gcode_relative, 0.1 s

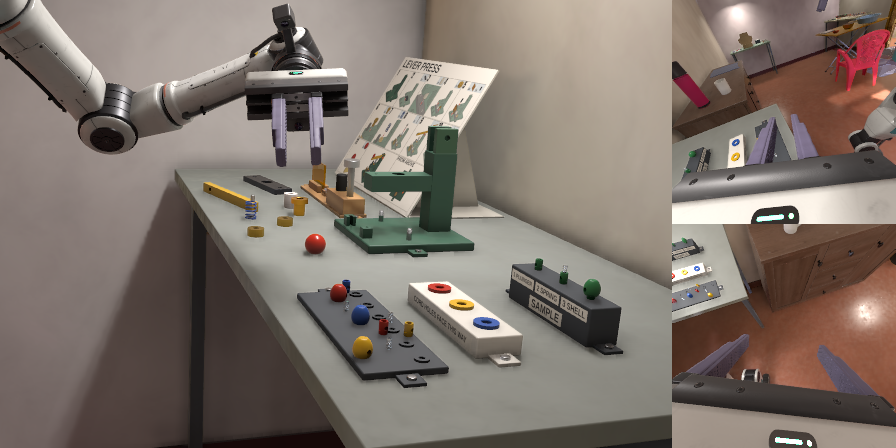R 285 -359 319, 43 -3 -90, -16 -99 -4, 128. L 475 143 182, 9 -92 -39, -99 -6 -9, 28. Base. Camera 530 -786 325, -1 97 -24, 100 2 6

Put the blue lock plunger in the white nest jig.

T2 G91 G1 X10.1 Y5.9 Z-15.7 A3.2 B1.1 C-0.9 S19.8
